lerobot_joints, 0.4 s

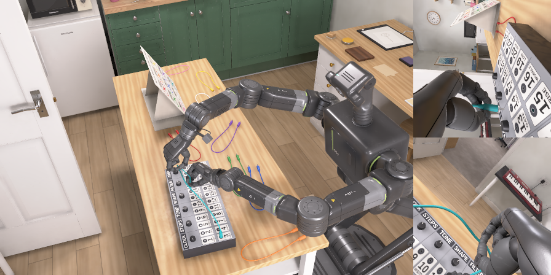R joints 117 19 -91 53 84 -70 26, 717 -120 215, 0 0 -100, 98 18 0, 0, tips 18 41 105, 20 49 106, 7 45 63, -10 43 56, -22 42 51. L joints 97 9 -91 69 77 -20 -38, 676 -150 107, 71 -24 -66, 9 96 -25, 0, tips 14 -39 124, 25 -58 126, 6 -49 124, -11 -43 56, -22 -42 51. Torso joints 175. Base. Camera 887 928 1213, -20 -75 -63, -95 31 -6
{"right_j1.pos": 116.8, "right_j2.pos": 18.7, "right_j3.pos": -90.7, "right_j4.pos": 53.3, "right_j5.pos": 84.2, "right_j6.pos": -69.5, "right_j7.pos": 26.4, "right_grip.pos": 0, "right_thumb_x.pos": 17.9, "right_thumb_y.pos": 40.7, "right_thumb_z.pos": 105.5, "right_index_x.pos": 19.7, "right_index_y.pos": 49.2, "right_index_z.pos": 106.5, "right_middle_x.pos": 6.6, "right_middle_y.pos": 44.7, "right_middle_z.pos": 62.8, "right_ring_x.pos": -10.4, "right_ring_y.pos": 42.5, "right_ring_z.pos": 56.0, "right_little_x.pos": -21.7, "right_little_y.pos": 41.7, "right_little_z.pos": 50.9, "left_j1.pos": 97.5, "left_j2.pos": 8.5, "left_j3.pos": -90.8, "left_j4.pos": 68.7, "left_j5.pos": 77.1, "left_j6.pos": -20.3, "left_j7.pos": -37.9, "left_grip.pos": 0, "left_thumb_x.pos": 13.8, "left_thumb_y.pos": -39.1, "left_thumb_z.pos": 124.3, "left_index_x.pos": 24.6, "left_index_y.pos": -57.6, "left_index_z.pos": 126.4, "left_middle_x.pos": 6.5, "left_middle_y.pos": -49.4, "left_middle_z.pos": 124.0, "left_ring_x.pos": -10.6, "left_ring_y.pos": -42.6, "left_ring_z.pos": 55.8, "left_little_x.pos": -22.1, "left_little_y.pos": -41.8, "left_little_z.pos": 50.5, "t1.pos": 175.0, "forward.pos": 0.0, "left.pos": 0.0, "turn_left.pos": 0.0}

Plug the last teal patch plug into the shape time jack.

{"right_j1.pos": 116.5, "right_j2.pos": 18.7, "right_j3.pos": -90.7, "right_j4.pos": 53.6, "right_j5.pos": 83.9, "right_j6.pos": -69.3, "right_j7.pos": 26.7, "right_grip.pos": 0, "right_thumb_x.pos": 20.9, "right_thumb_y.pos": 60.6, "right_thumb_z.pos": 91.5, "right_index_x.pos": 23.7, "right_index_y.pos": 31.5, "right_index_z.pos": 93.2, "right_middle_x.pos": 6.5, "right_middle_y.pos": 44.5, "right_middle_z.pos": 63.4, "right_ring_x.pos": -10.6, "right_ring_y.pos": 42.8, "right_ring_z.pos": 55.8, "right_little_x.pos": -20.9, "right_little_y.pos": 40.9, "right_little_z.pos": 51.4, "left_j1.pos": 97.0, "left_j2.pos": 8.5, "left_j3.pos": -89.9, "left_j4.pos": 67.9, "left_j5.pos": 81.3, "left_j6.pos": -21.0, "left_j7.pos": -40.8, "left_grip.pos": 0, "left_thumb_x.pos": 15.6, "left_thumb_y.pos": -48.5, "left_thumb_z.pos": 121.5, "left_index_x.pos": 22.5, "left_index_y.pos": -49.1, "left_index_z.pos": 123.4, "left_middle_x.pos": 6.1, "left_middle_y.pos": -47.8, "left_middle_z.pos": 122.9, "left_ring_x.pos": -10.3, "left_ring_y.pos": -42.7, "left_ring_z.pos": 55.6, "left_little_x.pos": -21.6, "left_little_y.pos": -41.8, "left_little_z.pos": 50.4, "t1.pos": 175.0, "forward.pos": 0.0, "left.pos": 0.0, "turn_left.pos": 0.0}
